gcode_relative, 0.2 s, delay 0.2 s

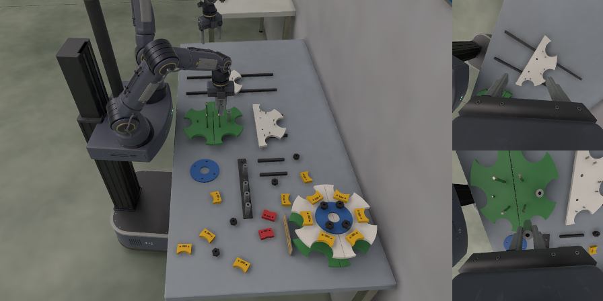R 419 -8 1022, -1 -1 -100, 99 14 -1, 19. L 329 426 1092, 0 0 -100, 84 55 0, 81. Base. Camera 550 -1182 2036, -6 67 -74, 100 8 -1

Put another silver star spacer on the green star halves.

T1 G91 G1 X-1.9 Y2.7 Z-5.1 A0.0 B-0.2 C0.2 S9.1
T2 G91 G1 X0.2 Y-0.4 Z0.1
